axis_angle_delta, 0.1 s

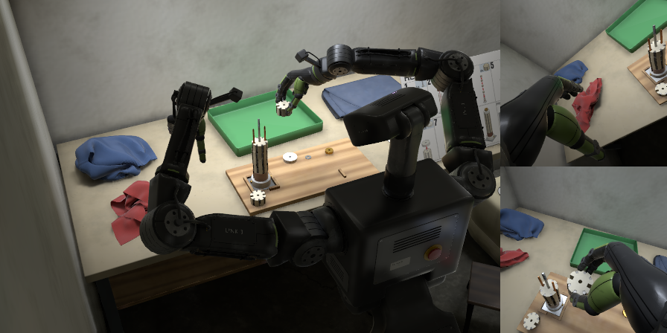R 521 46 283, -1 49 -87, 100 1 -1, 38, tips 15 20 124, 24 73 125, 5 73 125, -10 42 56, -22 42 51. L 378 354 327, 0 0 -100, -100 0 0, 96, tips 15 12 123, 21 -106 124, 4 -106 125, -13 -107 122, -28 -104 102. Base. Camera -787 631 1180, 74 -27 -62, -37 -93 -4

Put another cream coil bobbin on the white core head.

right position: -0.6 2.1 1.1; rotation: 0.11 -0.06 0.99 5.0; gripper: 2.3; thumb: 0.2 3.3 -1.1; index: -0.2 -1.8 -0.5; middle: 0.0 -1.7 -0.6; ring: 0.0 -0.1 0.0; little: 0.1 -0.1 0.1
left position: 0.0 0.0 0.0
base: 0.0 0.0 0.0
